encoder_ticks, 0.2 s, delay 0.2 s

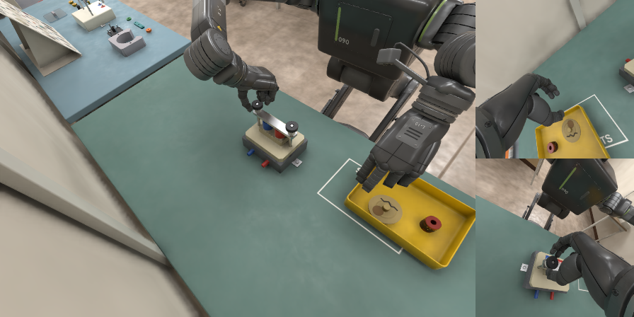R joints 123 15 -111 68 -30 103 65, 468 -61 143, 0 1 -100, -97 24 0, 33, tips 15 23 124, 24 71 125, 7 71 125, -10 40 61, -22 40 55. L joints 140 64 -111 121 -98 74 -123, 481 262 167, 0 0 -100, -100 1 0, 34, tips 15 -22 125, 23 -71 126, 7 -72 126, -10 -40 66, -21 -39 59. Torso joints 178. Base. Camera 795 287 606, -31 -47 -83, -71 69 -13
3451,2213,790,2822,1702,3219,2783,33,15,23,124,24,71,125,7,71,125,-10,40,61,-22,40,55,3642,2779,790,3421,933,2888,649,34,15,-22,125,23,-71,126,7,-72,126,-10,-40,66,-21,-39,59,178,0,0,2048

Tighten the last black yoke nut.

3519,2080,707,2815,1581,3358,2265,33,14,23,124,24,71,125,7,71,125,-10,40,64,-21,39,59,3647,2779,793,3422,937,2892,648,34,15,-22,125,23,-71,126,7,-72,126,-10,-40,66,-21,-39,59,176,0,0,2048
